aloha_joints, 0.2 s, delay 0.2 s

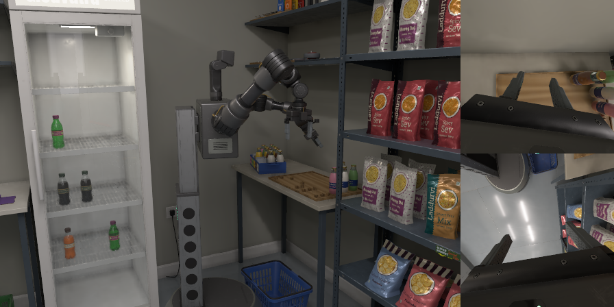R joints 148 40 -125 128 -69 37 -115, 398 -290 1203, -1 0 -100, 96 28 -1, 110. L joints 98 40 -111 71 -47 -8 -57, 755 390 1025, 59 1 -81, 1 -100 0, 52. Torso joints 787. Base. Camera -184 -2096 1499, 14 97 -20, 99 -15 -2
[1.714, 0.692, -1.941, 1.232, -0.815, -0.146, -1.001, 0.47, 2.582, 0.703, -2.183, 2.238, -1.204, 0.645, -2.005, 1.00, 0.787, 0.000, 0.000, 0.000]

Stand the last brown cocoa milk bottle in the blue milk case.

[1.645, 0.434, -1.908, 1.047, -0.778, -0.131, -1.020, 0.47, 2.583, 0.703, -2.183, 2.239, -1.204, 0.646, -2.005, 1.00, 0.787, 0.000, 0.000, 0.000]
